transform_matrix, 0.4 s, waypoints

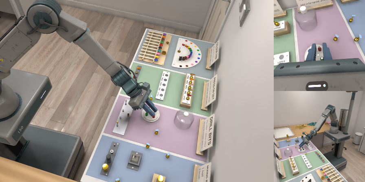R 716 145 58, 72 -16 -68, -21 -98 0, 18. Base. Camera 720 -396 877, -10 61 -79, 97 23 6
matrix: 0.663 -0.211 0.718 0.716 -0.141 -0.978 -0.157 0.145 0.735 0.003 -0.678 0.058; gripper: 0.018
base: 0.000 0.000 0.000

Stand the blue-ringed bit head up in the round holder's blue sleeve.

matrix: 0.662 -0.211 0.719 0.657 -0.141 -0.977 -0.157 0.118 0.736 0.003 -0.677 0.083
